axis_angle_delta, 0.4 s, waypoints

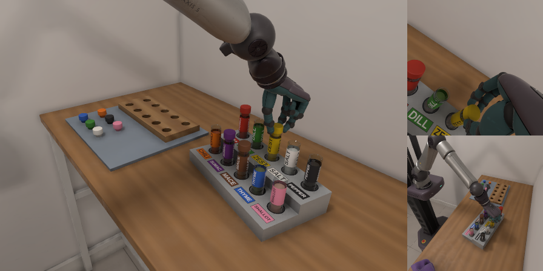R 691 -95 139, 1 0 -100, 99 -11 1, 17, tips 16 28 124, 23 61 125, 3 59 124, -10 43 56, -22 42 51. Base. Camera 184 -438 435, 57 67 -48, 77 -64 2

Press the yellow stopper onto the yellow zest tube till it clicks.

position: -0.2 0.0 0.1; rotation: 0.06 0.99 0.14 0.7; gripper: 0.3; thumb: 0.0 1.0 -0.2; index: 0.0 -0.5 -0.1; middle: 0.1 -0.4 -0.1; ring: 0.0 -0.1 0.1; little: 0.0 0.0 0.0
base: 0.0 0.0 0.0
